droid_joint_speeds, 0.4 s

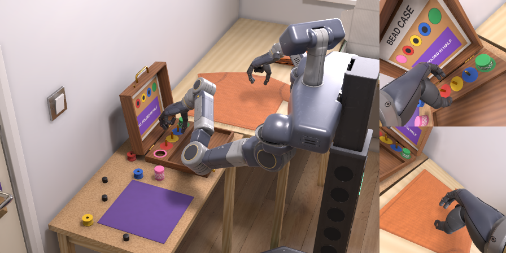R joints 96 54 -41 106 68 -104 -15, 337 -487 914, 0 0 -100, 100 0 0, 40, tips 15 19 124, 24 74 125, 6 75 125, -10 40 66, -22 39 60. L joints -12 66 -56 70 14 -97 57, 559 -89 854, 5 11 -99, -100 0 -5, 58, tips 15 -10 124, 24 -83 125, 6 -84 126, -10 -41 66, -21 -39 60. Torso joints 455. Base. Camera -210 1527 2030, 33 -77 -55, -92 -40 0

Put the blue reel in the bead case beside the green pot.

[0.00, 0.00, 0.00, 0.00, 0.00, 0.00, 0.00, 0.58, 0.000, 0.000, 0.000, 0.000, 0.000, 0.000, 0.000, 0.000, 0.000, 0.000, 0.000, 0.000, 0.000, 0.000, 0.000, 0.77, -0.31, -0.01, 0.78, 0.10, -0.10, -0.28, 0.40, 0.000, 0.000, 0.000, 0.000, 0.000, 0.000, 0.000, 0.000, 0.000, 0.000, 0.000, 0.000, 0.000, 0.000, 0.000, 0.000, 0.000, 0.000, 0.000]
